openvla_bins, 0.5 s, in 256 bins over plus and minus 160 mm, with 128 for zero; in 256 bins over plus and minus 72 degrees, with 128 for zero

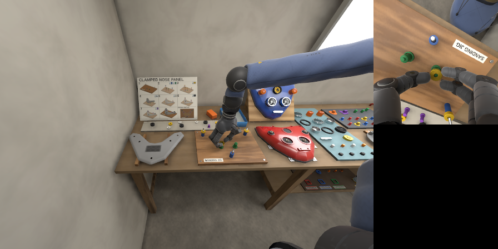R 195 99 731, 0 77 64, -91 27 -33, 20, tips 0 -22 158, 15 21 161, -15 19 160. Base. Camera 600, 0 -77 -64

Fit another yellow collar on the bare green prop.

103 100 127 128 130 130 50 128 126 128 128 130 128 128 130 128 128 128 128
